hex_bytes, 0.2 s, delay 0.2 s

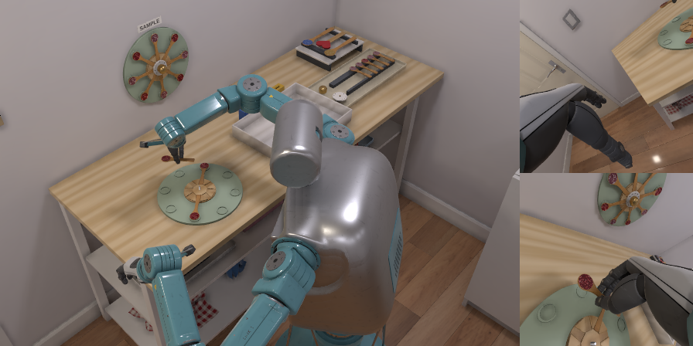R -290 1202 1357, 0 100 0, 5 0 100, 6, tips 15 36 124, 24 57 125, 7 56 126. L -307 1148 810, 0 100 0, 84 0 -54, 96, tips 15 12 123, 21 -106 124, 4 -106 125. Base. Camera 2120, -1 68 73, 100 2 0

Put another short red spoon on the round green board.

83E6EAA138047FB7D3FFF800800800800800800800800800800800800800800800000800800800800800800800800800800800800
